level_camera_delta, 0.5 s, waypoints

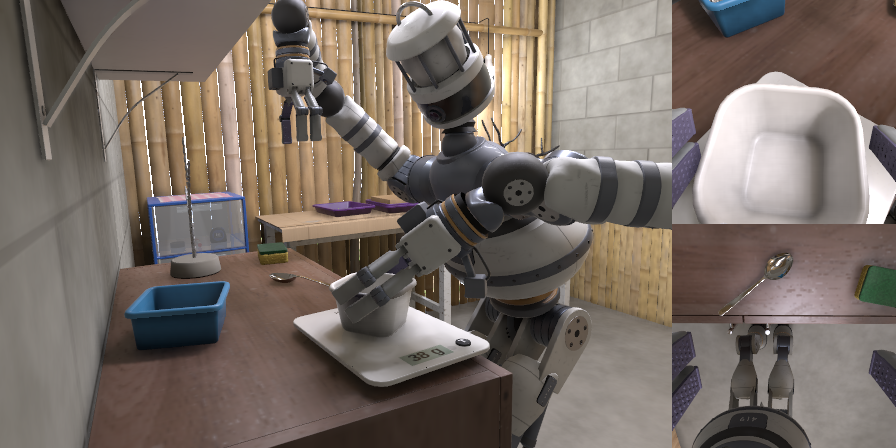R -73 -25 875, 0 100 0, -40 0 92, 120. L 29 180 566, -72 61 33, 42 0 91, 120. Camera 245, -1 16 99, 100 4 0

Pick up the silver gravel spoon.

R495499503497502499500 L502490499500500500501
